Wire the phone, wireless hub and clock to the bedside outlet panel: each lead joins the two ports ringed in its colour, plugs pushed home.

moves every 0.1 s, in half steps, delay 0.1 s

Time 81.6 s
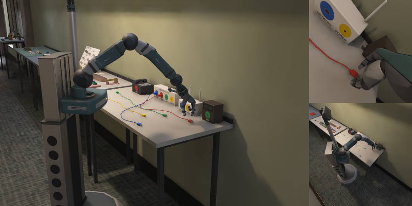C517 R550660710493597478590516540020t515522624i516571626m506544574e462546698

R513534492500502500500t500503499i500497499
R506528497t500498500i500501500m500500501
R502522500t500503500i500497500m500500499
R500512500t500498501i500502501m499500500
Rt500503500i500498500m500500499
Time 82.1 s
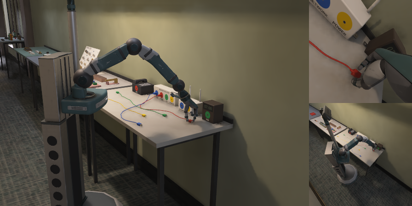C517 R554668709493597478591515539015t515525624i516568625m506544574e467553697

Rt500499500i500501500m500500501
Rt500505500i500496500
R498504498
hold
Rt500504500i500496500
Rt500504500i500496500
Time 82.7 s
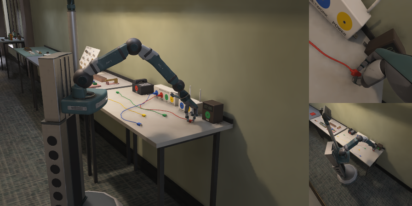C517 R554668709493597478591515539010t515529624i516565625m506543574e467553697

Rt500504500i500496500
Rt499500500i500499500
Rt500503499i500496499m500500499
R498504498498498500500t500505498i500495498m500500497
R500504502494486497500t501506498i501494498
R503504506487474496500i501495499m500500497
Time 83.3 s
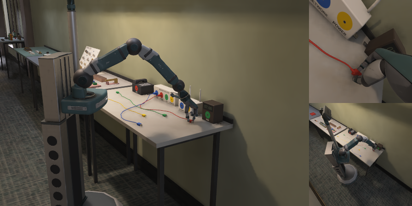C517 R554668709493597478591515539006t515532624i515562625m506544573e467553697

R503502508485468492500m500500497
R503502510483468490500m500500497
R501504510482468488500m500500497
R499504510482468488500
R499504508482470486500
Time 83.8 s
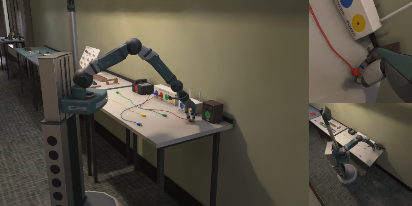C517 R555668710509593465578515560006t515531624i516561625m507544569e467553699

R499504508482470484500
R499504508482470482500
R499506508483472480500
R497506506483474478500
R495506507483474476500
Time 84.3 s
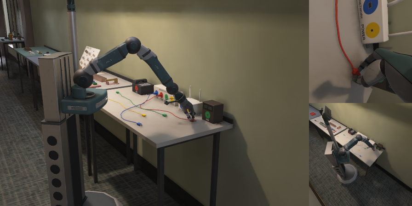C517 R556668712535583456562515577006t515531624i516561625m507544568e466552701

R495506507483476476500
R497508504483478474500
R496508502482480472500
R496508502484482472500
R496506502484486472500
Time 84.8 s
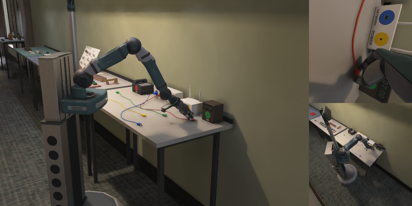C517 R556668713562564454548515586006t515531624i516561625m507544568e466553703

R496506500487488475500
R498506500492494487500
hold
hold
hold
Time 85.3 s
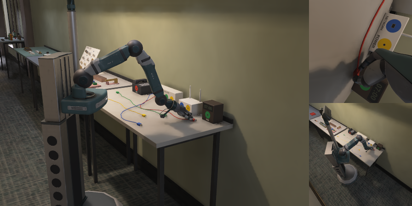C517 R556669714575548455543516589006t515531624i516561625m507544568e468556704

Rt502511498i501493498m500500499
R498498502t503517495i502487495m500501498
R491482511500498500500t503518495i502485495m500500497
R483464524500496500500t503518494m500500497
R473444540500492500500t502512497i502490497m500500497
R462432551500490502500t501507498i501493498m500501498
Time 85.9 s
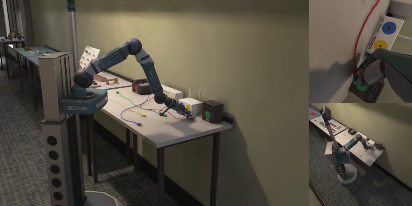C517 R554665717576548456542515590004t516533624i515561625m507544565e466553704

R453432560502488502500i501492498
R448436567502486502500t501510497i501490497
R447444573502486502500t501511496i502488496
R443450578502484504500t501513496i502487495
R439458578502484504500t501514496i502485495
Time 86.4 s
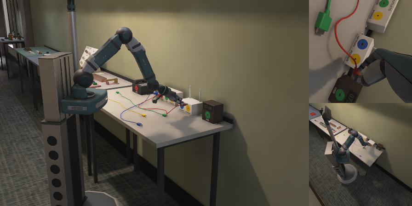C517 R541647734580550466531515594005t516533624i515562625m507545563e452537709

R437464580502482502500t502516495i503484495
R436470583500482502500
R434474583500482504500i503484494
R434480583502482504500
R434484583502480504500
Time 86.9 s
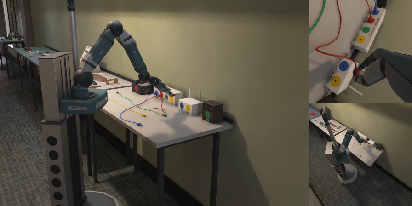C517 R524638756583553481514514598005t516533624i516561625m507545563e438528714

R432488585500480504500
R430490585500480504500
R430492585502480504500
R430494587502480504500
R430498587500480504500
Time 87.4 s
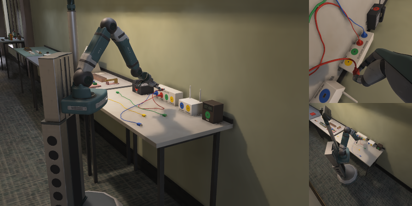C517 R506635779583555497495513599005t516533624i516561625m507545563e429526720

R430500587500480504500
R430502587500480504500
R432504587500480504500
R432508587500482504500
R430510587500482504500
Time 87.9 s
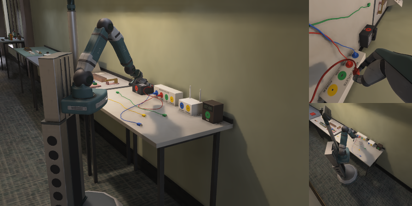C517 R488635803580558512477513596005t516533624i516561625m507545563e423527727

R432514587500482502500
R432518587500482502500
R434520587500484504500
R436524587500484502500
R438528586500484502500
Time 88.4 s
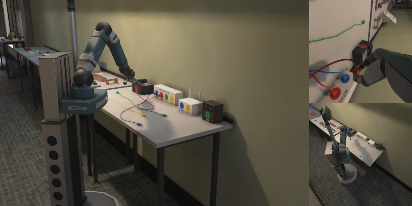C517 R470639827576561524461512591005t516533624i516561625m507545563e419533739

R438532586500486502500
R440538586500486502500
R444540586502488502500
R448540587502488502500
R455538590500490502500
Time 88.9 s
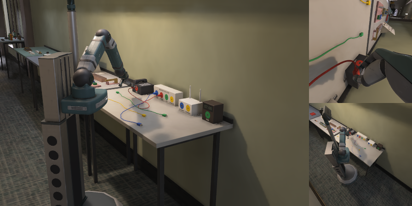C517 R455649850571562534449511585005t516533624i516561625m507545563e416545753

R467536589500492502500
R478532585500494500500
R497524569
R510514551
R519506536502502500500
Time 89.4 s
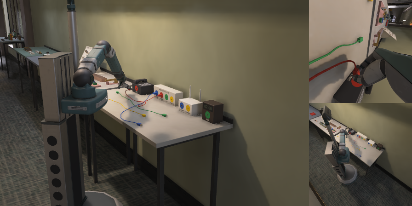C517 R448658873568563538444512582005t516533624i516561625m507545563e414564765

R519502524t502514496i501487496
R511502511500502500500t502512496i501488496
Rt502507498i501494498
Ri501493498
Rt501507498
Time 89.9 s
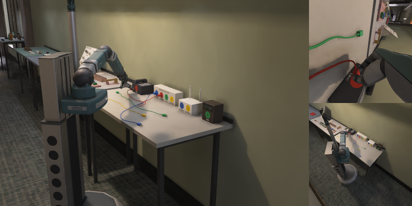C517 R452659879568563537445511583005t516533624i515561625m507545563e415570767

R500498500
R502498504497502504500
R505496507493506509500
R507496507491506509500
R509496507493506507500
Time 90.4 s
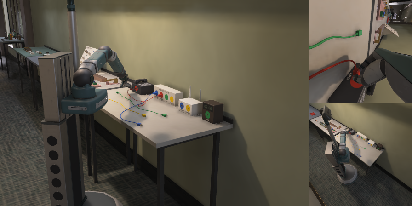C517 R452659880567566534446511583005t516533624i515562625m507545563e416571767

R509496507497504504500
R507498505
R506500503
R506498503
hold
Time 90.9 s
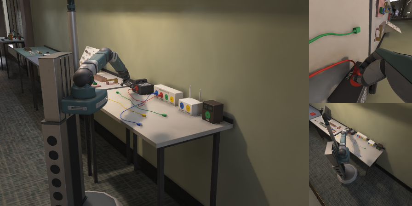C517 R454659881565569530448513584005t516533624i515562625m507545563e417574768

hold
hold
Rt500511497i502488496m500500501
Rt501515495i503484494
R504500500
R508500499500502500500m500500499
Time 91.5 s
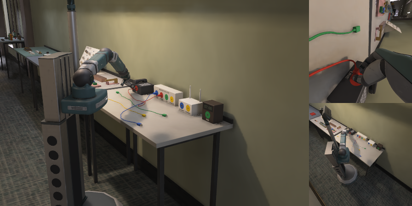C517 R455659882566569530448513584005t516533624i516561625m507545563e417575768

R510498501t501516495
R510498503t501517494i502483494
R510500503t502521492i503480492
R512500502500502500500t502524491i504476490
R512500502t503527489i505473488
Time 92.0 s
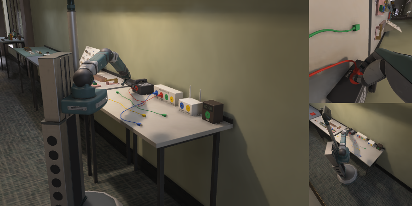C517 R456658882566569530448513585004t516534624i516561625m507545562e417576768

R514500502t503530487i506470486
R517500504500502500500t503533484i507468483
R519500504
R522500501i507467483
R522500501t502532485
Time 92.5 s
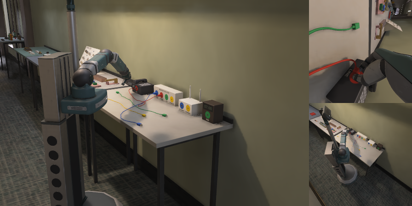C517 R457658882566570529449513585003t517535624i516561625m507545562e418577768

R524500501502502500500
hold
hold
hold
R522502499500502500500
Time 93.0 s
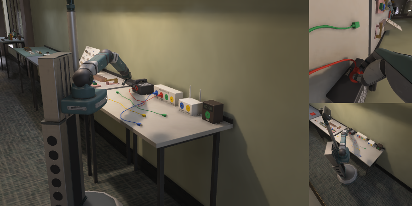C517 R458658883566570529449513585003t517535624i516561625m507545562e418577768

R524502499
R526502499
R526504499
hold
hold
R512502502t501517494i503482494
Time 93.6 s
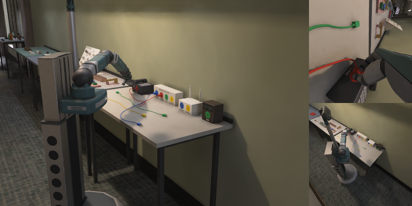C517 R458658883566570528449513585003t517536623i516562625m507545562e418578768

R502500504500500500500t500499500i500499500
R502500504t500498500i500502500
R504500503t500497500i500504500
R502500502502500500500t499492500i500507500m500500502
Rt497491500i499508500m500499507
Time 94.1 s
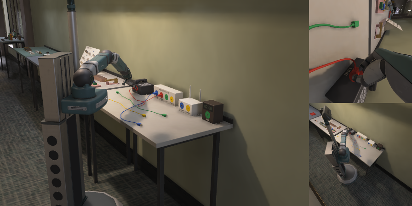C517 R458658883566570529449513585008t518532624i516565625m507545562e418578768

R498500500i499503500m500499508
Rt498497500m500499508
Rt499500500m499500505
R502500500m499500503
R498488496t500496500i500504500m500500502
